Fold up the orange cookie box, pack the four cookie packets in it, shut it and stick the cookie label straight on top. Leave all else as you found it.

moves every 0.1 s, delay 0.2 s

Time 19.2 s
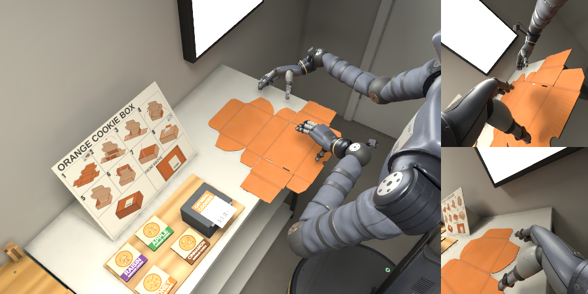C551 R547767537456550426413496549096t515488623i521605625m504606625r487607622l472604602e633731498 L573762467462587531535544417096t515512623i521394624m504394626r487393622l472396602e552740366

Lt530479502i501490496m500493499r500498499
Lt555449491i503474485m500477494r499488496l498497498
Lt556422471i505466477m501463484r497480491l494491493
Lt522411454i505472478m501467483r495468480l490485487
Lt488429458i503484485m501476483l490482483
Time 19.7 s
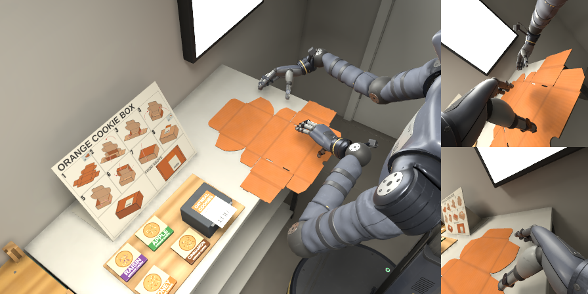C551 R547767537456550426413496549096t515488623i521605625m504606625r487607622l472604602e633731498 L573762467462587531535544417093t545494625i522385620m504385624r487390620l472395602e552740366

Lt477459475m500488490l493488488
Lt485484490i501496495m500494494r499494493
Lt493494497i500498497l499498497
Rt500499500i500502499 Lt497498499
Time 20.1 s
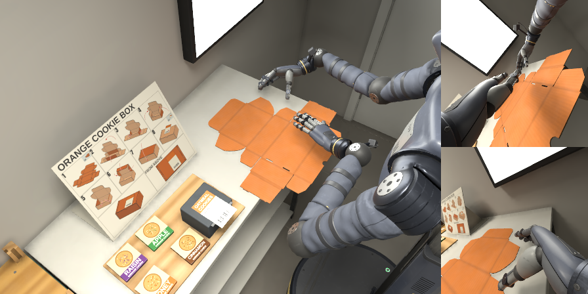C551 R547767537456550426413496549096t515488623i521605625m504606625r487607622l472604602e633731498 L573762467462587531535544417033t563401577i526358599m504348604r483359601l461379588e552740366

Rt500494497i500509496m500504498r500502499 Lt497499501r500499499
Rt500486493i500519490m500512493r500508496l500504497
Rt500481488i500523485m500517489r500514491l499509493 Lt500500501
Rt502482487i500519487m500516488r500516489l498517485 Lt501500500
